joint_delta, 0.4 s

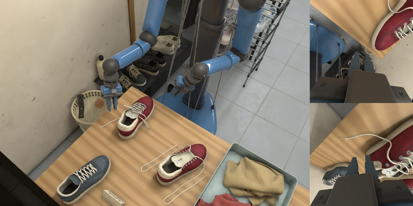R joints 0 16 91 12 -85 122, 615 -169 920, 37 21 -90, -82 53 -21, 20. L joints -17 -16 126 21 -90 52, 360 46 921, 19 -43 -88, 47 -75 47, 13. Torso joints 739. Base. Camera 1162 424 2039, -50 -31 -81, -55 84 2

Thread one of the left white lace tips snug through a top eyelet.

R487614287416523818500 L500501499500500500500 B500500500
